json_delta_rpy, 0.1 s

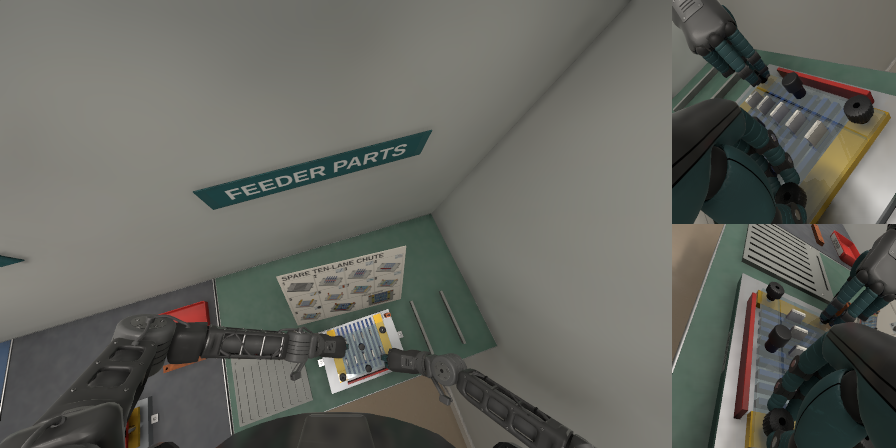R 71 -201 59, 0 1 -100, 7 100 1, 14, tips 13 33 123, 24 61 126, 6 63 125, -10 43 56. L 111 8 59, 1 0 -100, 10 99 0, 14, tips 17 -33 124, 23 -63 125, 5 -61 125, -10 -43 56. Base. Head 0 69. Camera 216 0 992, 36 0 -93, 0 -100 0

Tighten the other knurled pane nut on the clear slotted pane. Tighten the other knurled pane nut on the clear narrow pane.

{"right": {"grip": 0.00}, "left": {"position": {"x": 0.2, "y": -0.4, "z": 0.0}, "rotation": {"roll": -0.1, "pitch": 0.0, "yaw": -5.9}, "grip": 0.00}}
